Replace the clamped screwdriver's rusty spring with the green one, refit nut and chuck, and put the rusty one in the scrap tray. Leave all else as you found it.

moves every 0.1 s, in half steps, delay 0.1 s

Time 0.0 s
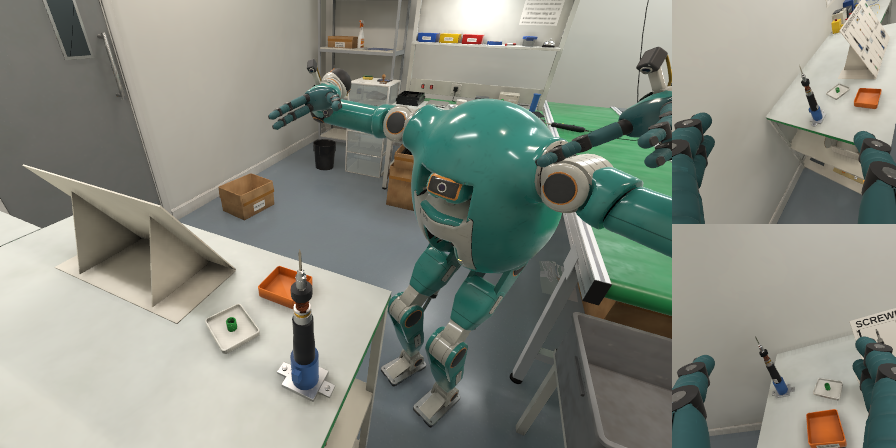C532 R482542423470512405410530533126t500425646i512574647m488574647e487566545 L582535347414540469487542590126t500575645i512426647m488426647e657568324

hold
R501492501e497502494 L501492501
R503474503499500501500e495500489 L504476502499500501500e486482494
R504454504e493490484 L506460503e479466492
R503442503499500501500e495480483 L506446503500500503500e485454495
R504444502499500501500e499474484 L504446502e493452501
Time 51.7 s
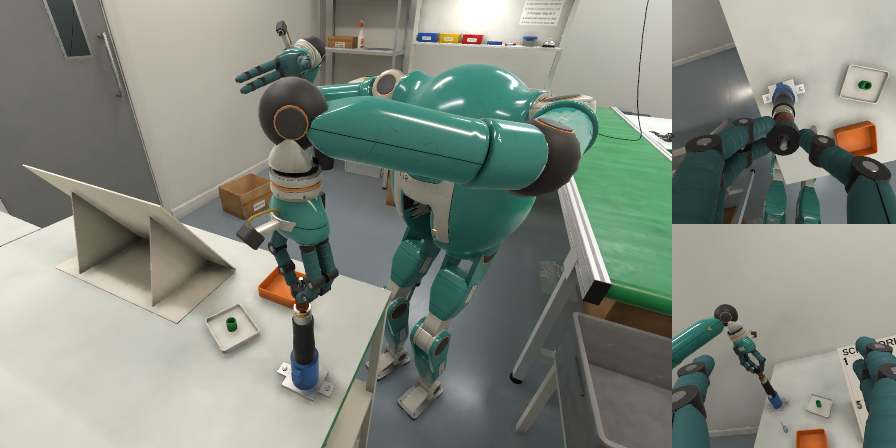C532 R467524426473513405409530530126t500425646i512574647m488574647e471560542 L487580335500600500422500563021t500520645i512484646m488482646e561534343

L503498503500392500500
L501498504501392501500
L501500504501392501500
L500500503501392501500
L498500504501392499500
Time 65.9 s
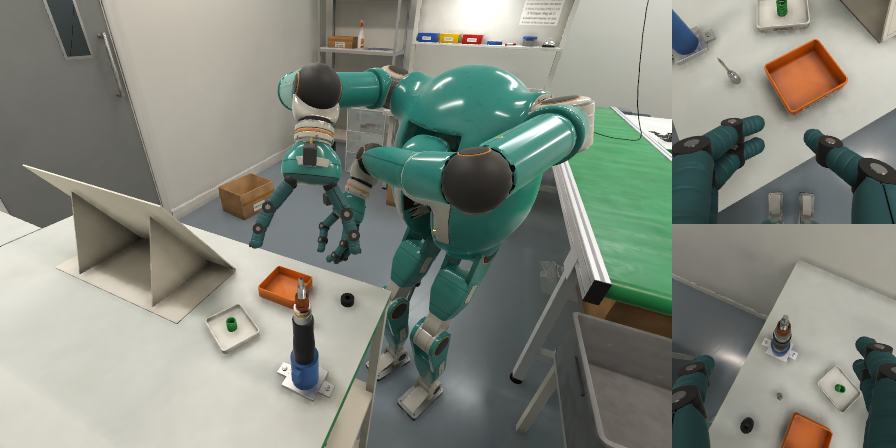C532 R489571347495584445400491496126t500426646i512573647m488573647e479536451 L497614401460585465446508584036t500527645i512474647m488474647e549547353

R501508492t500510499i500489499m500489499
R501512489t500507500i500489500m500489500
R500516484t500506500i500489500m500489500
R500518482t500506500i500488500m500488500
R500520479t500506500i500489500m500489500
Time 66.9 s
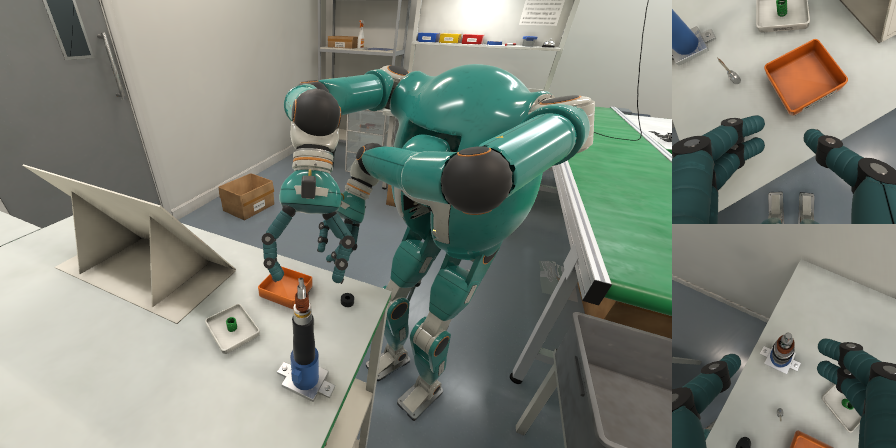C532 R489579339495584445400491496068t500452646i512537647m488537647e485540445 L497614401460585465446508584036t500527645i512474647m488474647e549547353

R499520487t500509500i500494500m500494500
R499518487t500511500i500494500m500495500
R499516487t500512500i500496500m500496500
R499512490t500512500
R500508494t500506499i500494499m500494499
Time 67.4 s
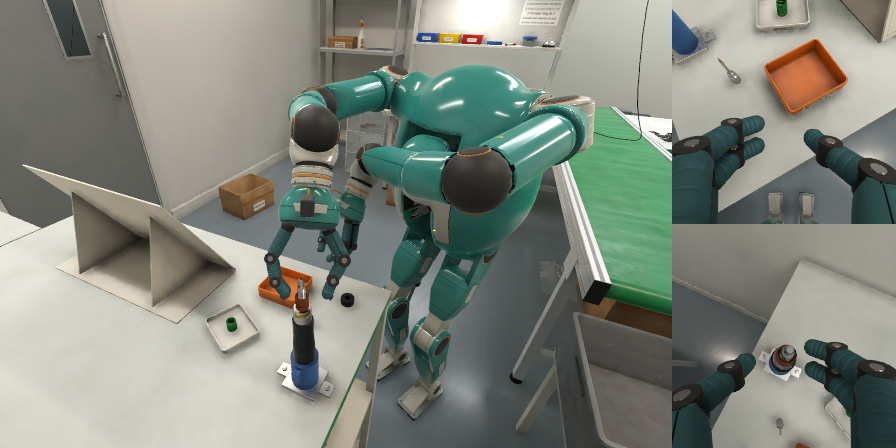C532 R489584335495584445400491496042t500467646i512526647m488526647e489542442 L497614401460585465446508584036t500527645i512474647m488474647e549547353

R500506497t500501500i500499500m500499500
Rt500502500
hold
hold
hold
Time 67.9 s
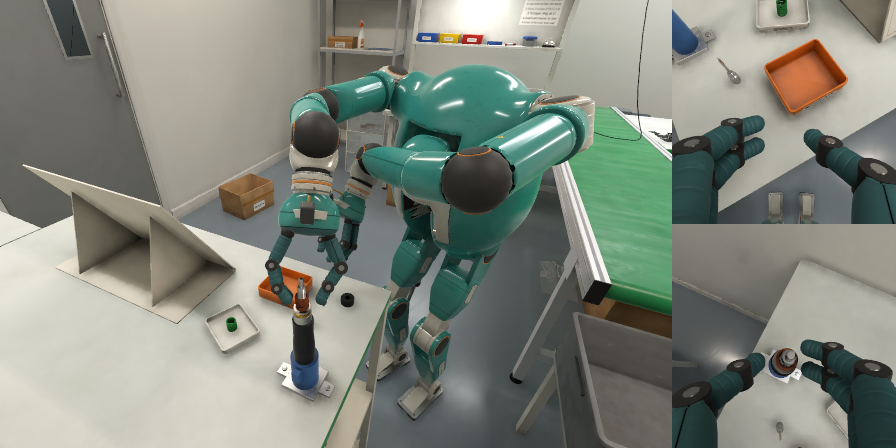C532 R489586334495583445400491496032t500474646i512523647m488524647e489543441 L497614401460585465446508584036t500527645i512474647m488474647e549547353

Rt500505500i500495500m500495500 Li500501500
Rt500506500 Lt500496499i500503499m500503499
Ri500495500m500495500 Lt500499500i500501500m500501500
Rt500506500i500495500m500495500 Lt500497500i500502500m500503500
Rt500505500i500495500m500495500 Lt500501501i500500501m500500501
Rt500505500i500495500m500495500 Lt500499500i500501500m500501500
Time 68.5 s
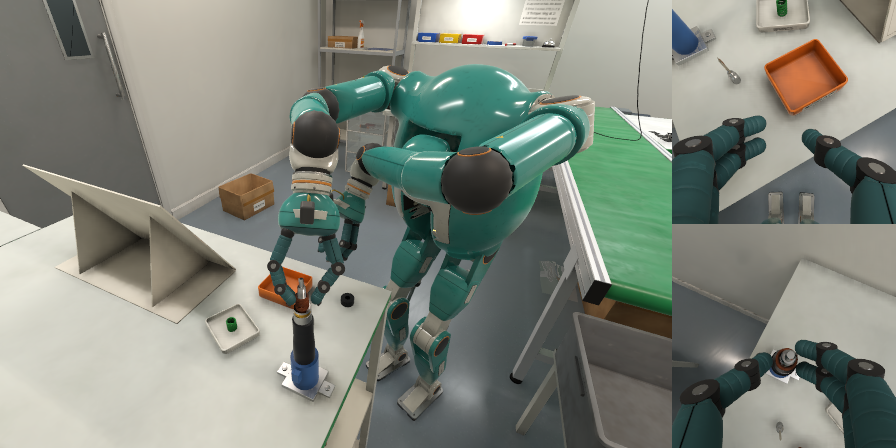C532 R489586334495583445400491496019t500482646i512518647m488518647e489543441 L497614401460585465446508584032t500525645i512476646m488476646e549547353

Rt500506500i500494500m500494500
Rt500500499i500499500m500494500 Lt500499500i500501500
Rt500503499i500497499m500498499
Rt500506497i500495497m500497498
R500498500i500495498m500498498
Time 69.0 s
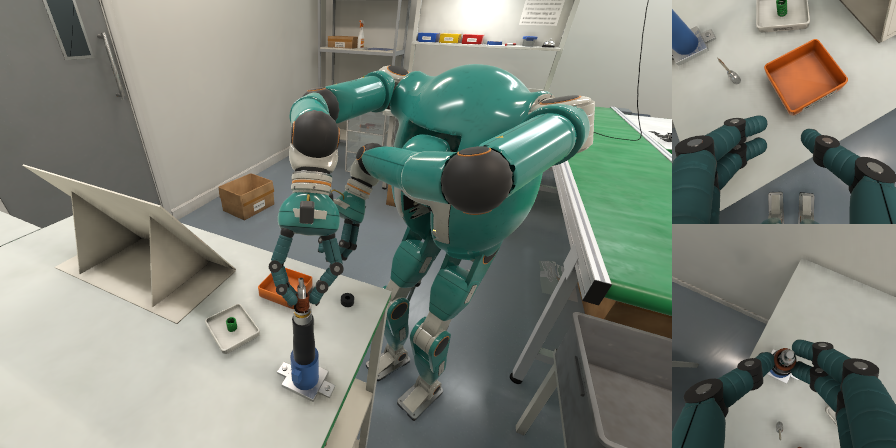C532 R488585334495583445400491496014t500483646i512515647m488514647e489543441 L497614401460585465446508584031t500524645i512477647m488477646e549547353

R500488500t500506498i500496499
R500474500
R500464500i500496499m500497499
R500460500
R500460500
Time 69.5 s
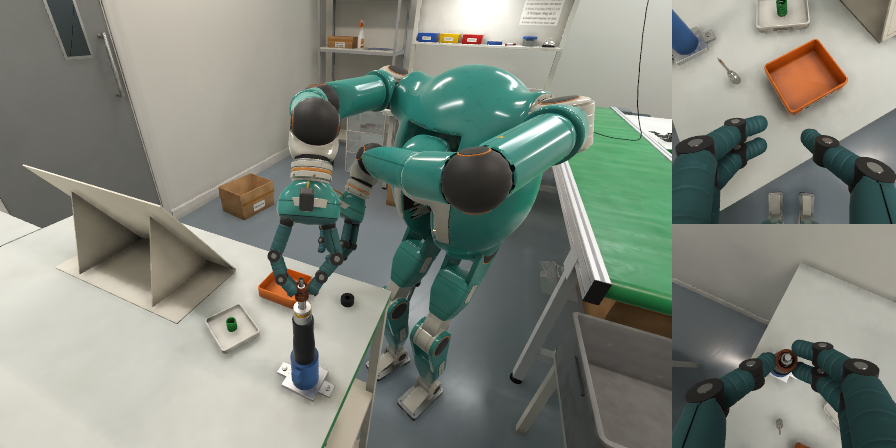C532 R489580334495583445400491496013t500485645i512515647m488514647e490540441 L497614401460585465446508584030t500524645i512477647m488477646e549547353

R500460500i500495498m500496499
R500458500500502500500
R498460507500506500500e498470504
R489460526499518501500
R474470549500530503500
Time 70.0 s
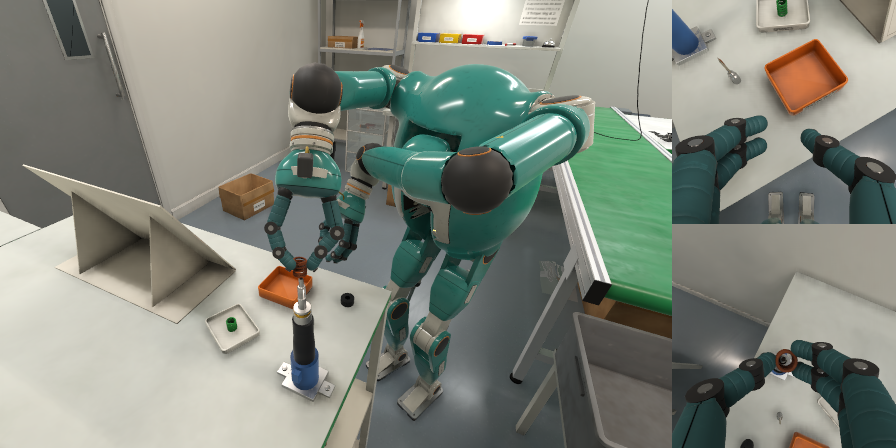C532 R488569336493583445400491500012t500485645i512514647m488514647e490534441 L497614401460585465446508584030t500524645i512477647m488477646e549547353

R459496571500532503500
R453520582499528501500t500505498
R449538588499522501500m500495498
R452544585501518501500e443518575
R454548584501518501500e452518572
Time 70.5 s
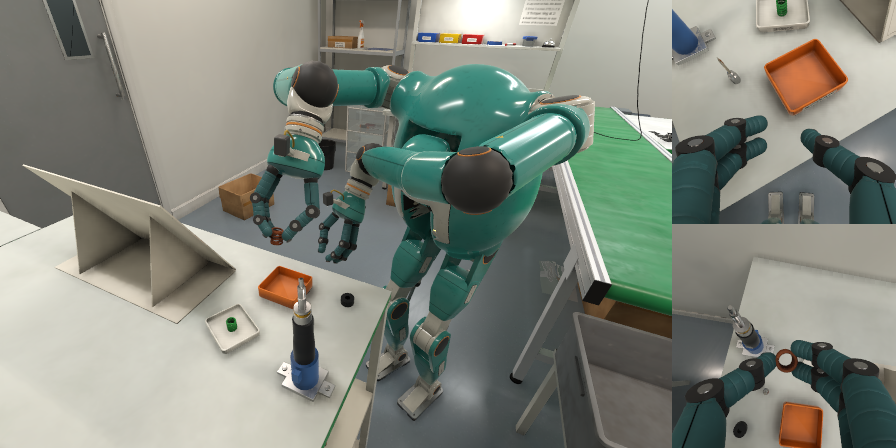C532 R476572356477582448404489525012t500485645i512514647m488514647e475534456 L497614401460585465446508584030t500524645i512477647m488477646e550547353

R454550581500516500500e460524573
R454552581501516499500e466526573
R454554581501514499500e470526572
R456558580503514500500e473530572
R456554580500514500500e477526574 L497500497
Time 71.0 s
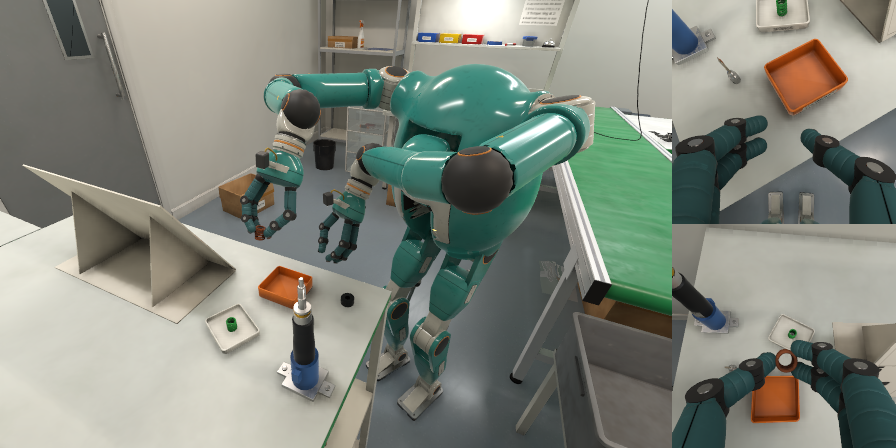C532 R464586378470582452408489539012t500485645i512514647m488514646e464541477 L497615401460585465446508584030t500524645i512477647m488477646e550547353

R456556580500514500500e483524574 L489500491500504500500
R456558580501514499500 L474502480500508500500
R457556578501514499500 L453502462500508500500
R457558578501514499500 L434506446501508501500
R456558577500514500500e499518571 L421508439501510501500
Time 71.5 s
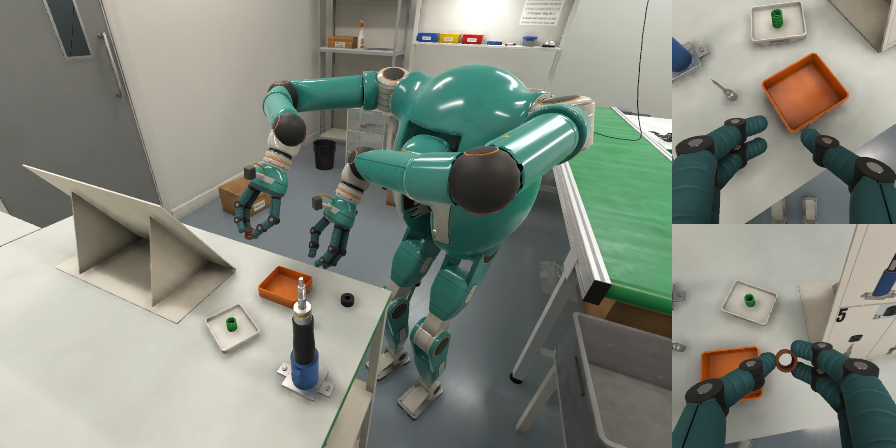C532 R452601400464583457414489550012t500485645i512514647m488514646e460548497 L490615395458585467450508586030t500524645i512477647m488477646e551546352

R457556575500516500500e502514565 L416510433499508501500
R460550570500518497500e505514557 L414512430499508501500
R467542559500518497500e504514544 L413514433499508501500
R476528540500516497500 L415516431500508503500
R489520523500512497500 L417520434501508501500
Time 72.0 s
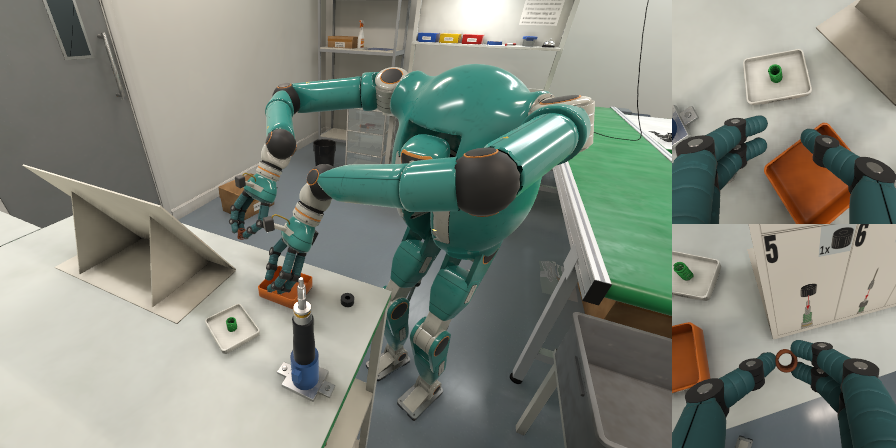C532 R442614419459583463423490563012t500485645i512514647m488514646e461552513 L466618378455584470456508590030t500524645i512477647m488477646e551547352

L424518439499510501500
L435520451499510501500
L455520468499508501500
R500500500 L476514482499506501500
L492508494499504501500
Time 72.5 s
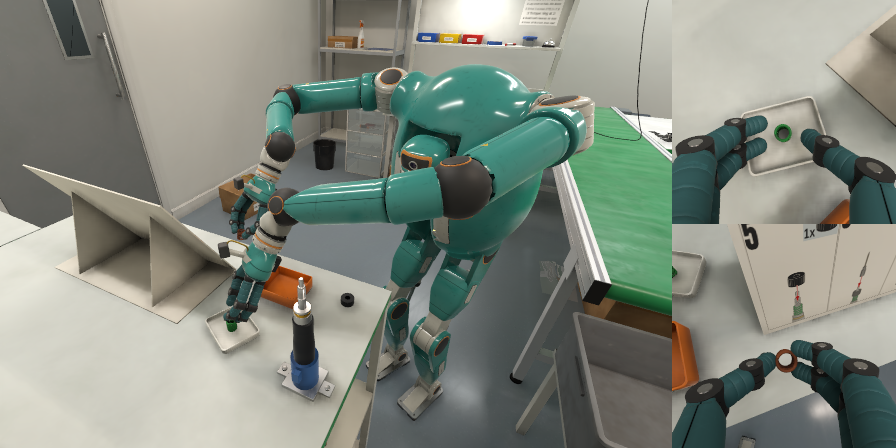C532 R441616420459584464425491566012t500485645i512514647m488514646e461554515 L449624365453584474463508593030t500524645i512477647m488477646e546552358

hold
hold
hold
L500502500
L500504500
L500508500
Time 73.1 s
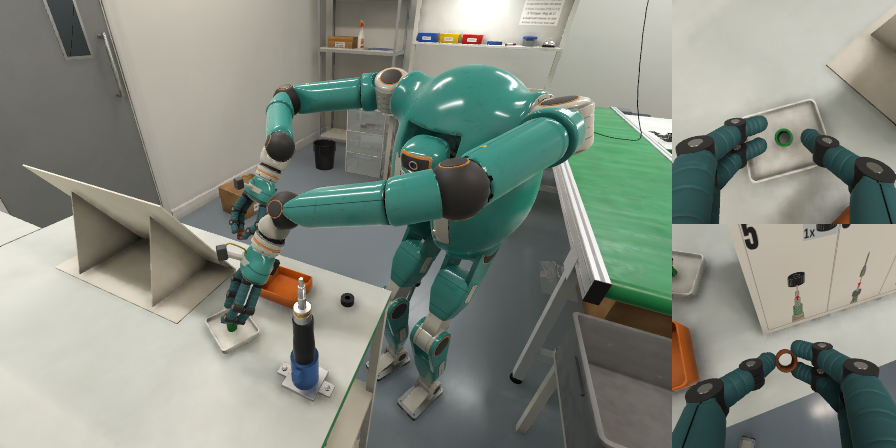C532 R441616421459584464425491566012t500485645i512514647m488514646e461554515 L449624365452584474464509593030t500524645i512477647m488477646e546553359

L500510500
L500512500
L500510500
L500510500
L500510500
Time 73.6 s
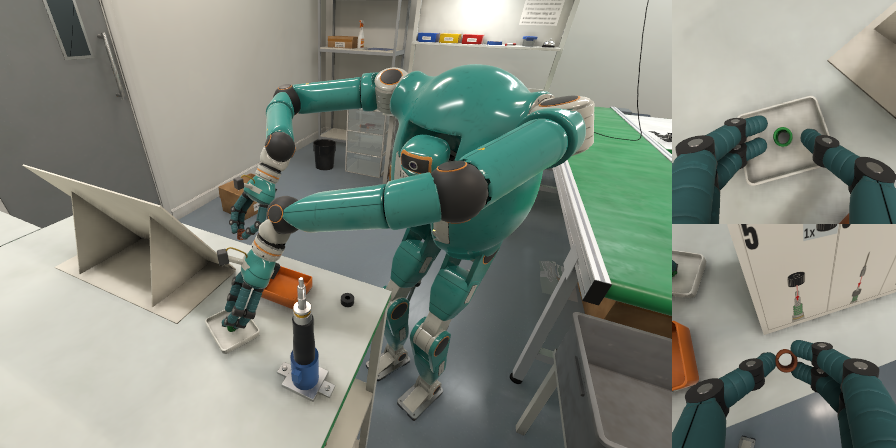C532 R441616421459584464425491566012t500485645i512514647m488514646e461554515 L449627365452584474464509593030t500524645i512477647m488477646e546554359

L500510500
L500510500
L500512500
L500512500
L500510500
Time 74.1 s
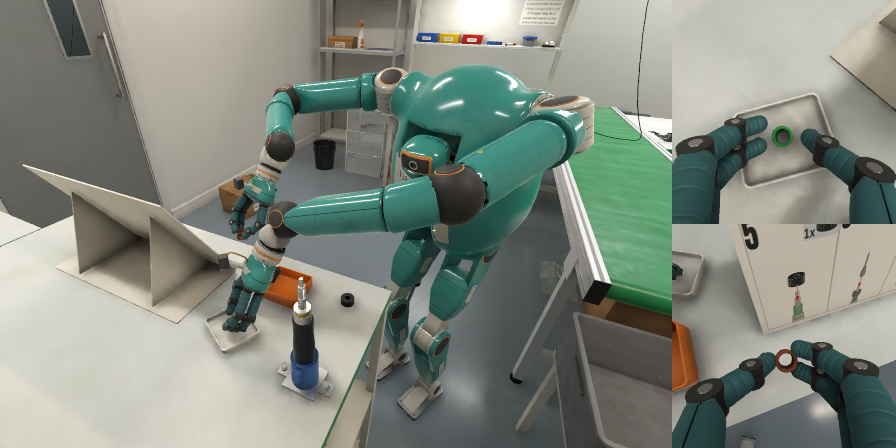C532 R441616420459584464425491566012t500485645i512514647m488514646e461553515 L449630365452584474464509593030t500524645i512477647m488477646e545556360

L500510500
L500512500
L500510500
L500500500
hold
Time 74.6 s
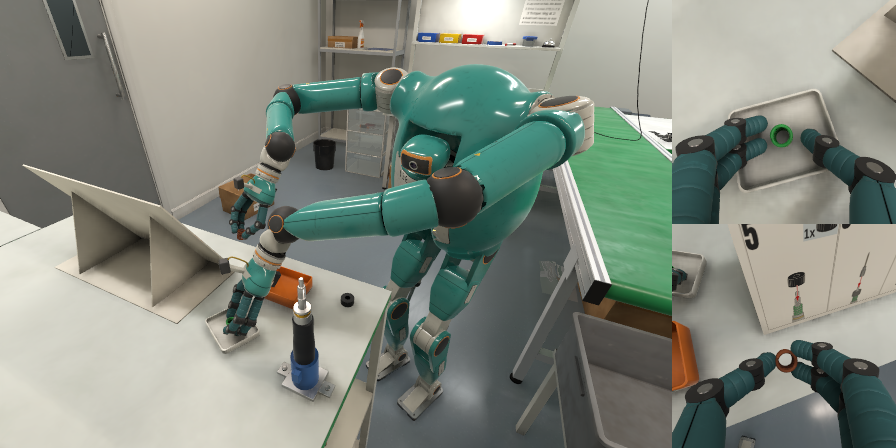C532 R441616421459584464425491566012t500485645i512514647m488514646e461553515 L449632365452584474464509593030t500524645i512477647m488477646e545558361

hold
Lm500501501
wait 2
Lt500499500i500502500m500502500
Lt500495500i500505500m500506500
Li500505500
Lt500495500i500505500m500506500
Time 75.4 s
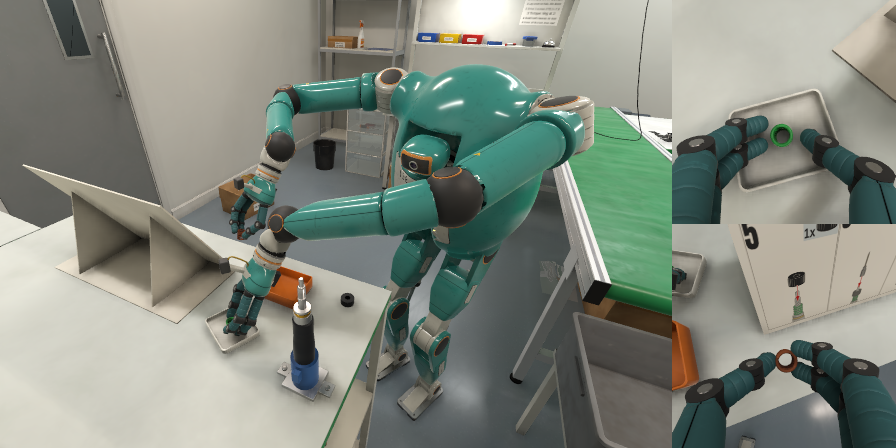C532 R441616420459584464425491566012t500485645i512514647m488514646e461554515 L449632365452584474464509593028t500523645i512478647m488478647e545557361

Lt500495500i500505500m500506500
Lt500495500i500505500m500506500
Lt500495500i500505500m500506499
Lt500499500i500503500m500507499
Lt500501500i500501500
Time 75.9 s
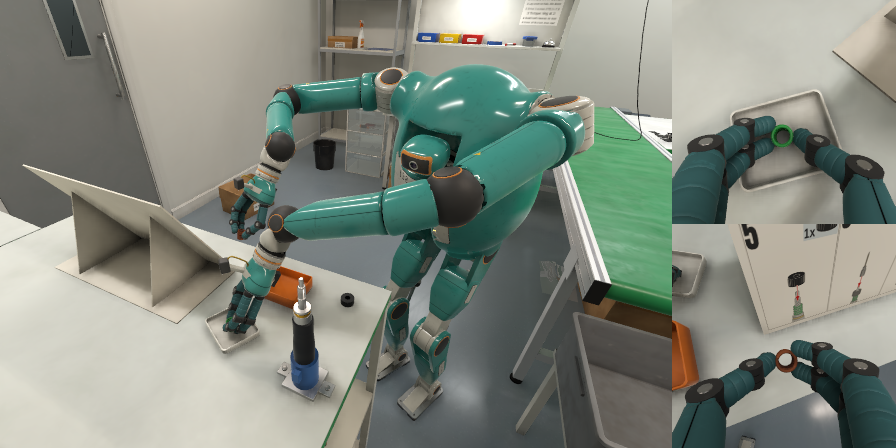C532 R441616421459584464425491566012t500485645i512514647m488514646e461554515 L449632364452584474464509593015t500516646i512484647m488484647e545557361

Lt500497499i500503499m500502499
Lt500493498i500505498m500503499
Lt500492498i500506498
L501502501m500504499
L501494501t500494498
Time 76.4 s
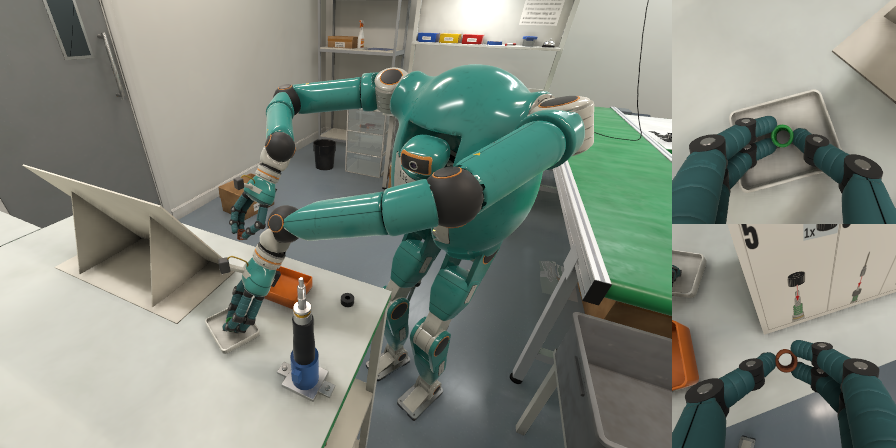C532 R441616421459584464425491566012t500485645i512514647m488514646e461554515 L449632365452584474464509593013t500515646i512485647m488486647e545557361

L500482500m500505498
L503464500500498500500t500496498i500504498m500503498
L508450503500494500500m500503499
L522436504501488499500
L539424505501486499500i500504499
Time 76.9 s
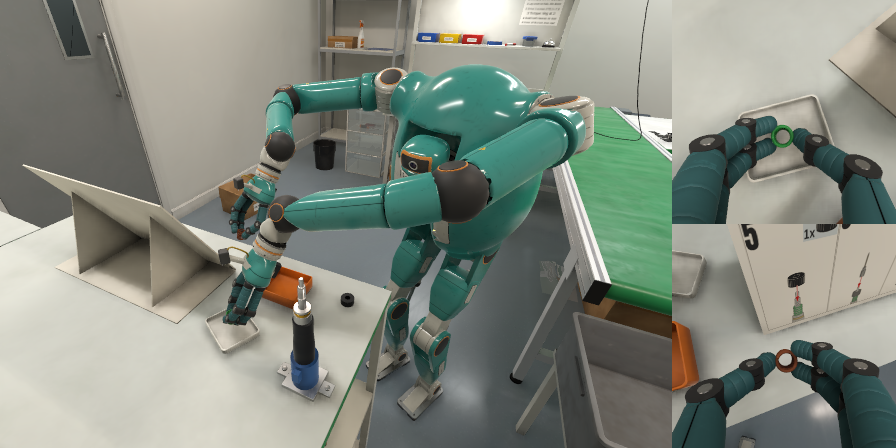C532 R441616420459584464425491566012t500485645i512514647m488514646e461553515 L450625365453584473462509592013t500516646i512486647m488486646e546553358

L552418502501486499500t500495498
L560416498501488499500t500494498m500504499
L563414492501490499500i500505499
L564416488500490497500
L566418484500492497500
